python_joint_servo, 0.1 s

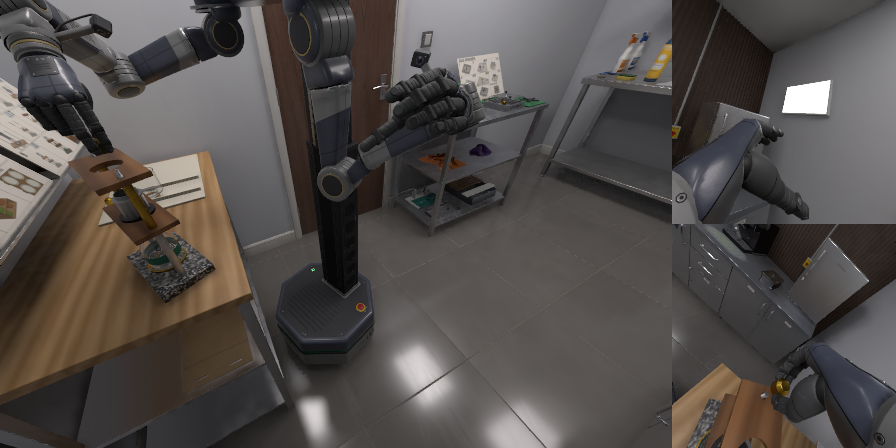R joints 18 78 -61 83 88 -80 -21, 483 42 1231, 1 4 -100, 15 99 4, 18, tips 15 29 124, 23 62 125, 6 62 125, -10 43 56, -22 41 51. L joints 89 11 20 113 101 -93 -10, 239 477 1281, 92 -28 -26, -38 -63 -67, 96, tips 15 12 123, 21 -106 124, 4 -106 125, -13 -107 122, -28 -104 102. Torso joints 745. Base. Camera 497 667 1385, -53 -58 -62, -71 70 -5
right.servo_j([0.312, 1.365, -1.063, 1.450, 1.530, -1.394, -0.368])
right.gripper.move(0.018)
right.move_thumb(0.015, 0.029, 0.124)
right.move_index(0.023, 0.062, 0.125)
right.move_middle(0.006, 0.062, 0.125)
right.move_ring(-0.010, 0.043, 0.056)
right.move_little(-0.022, 0.041, 0.051)
left.servo_j([1.545, 0.193, 0.342, 1.967, 1.770, -1.618, -0.182])
left.gripper.move(0.096)
left.move_thumb(0.015, 0.012, 0.123)
left.move_index(0.021, -0.106, 0.124)
left.move_middle(0.004, -0.106, 0.125)
left.move_ring(-0.013, -0.107, 0.122)
left.move_little(-0.028, -0.104, 0.102)
torso.move(0.745)
base.move(0.000, 0.000, 0.000)

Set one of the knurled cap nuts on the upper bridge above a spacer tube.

right.servo_j([0.312, 1.355, -1.068, 1.451, 1.523, -1.387, -0.371])
right.gripper.move(0.003)
right.move_thumb(0.017, 0.046, 0.119)
right.move_index(0.022, 0.053, 0.122)
right.move_middle(0.006, 0.055, 0.123)
right.move_little(-0.021, 0.041, 0.051)
left.servo_j([1.545, 0.194, 0.342, 1.967, 1.769, -1.618, -0.182])
